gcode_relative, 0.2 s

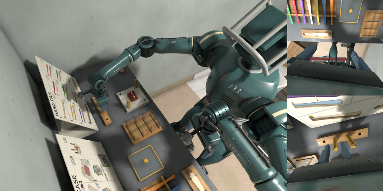R 618 -227 866, 0 0 -100, 20 -98 0, 33. L 307 172 1070, 0 0 -100, 0 -100 0, 110. Base. Camera 622 386 1768, -22 -55 -81, -95 32 4

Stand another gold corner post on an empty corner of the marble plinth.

T1 G91 G1 X0.1 Y0.4 Z-4.0
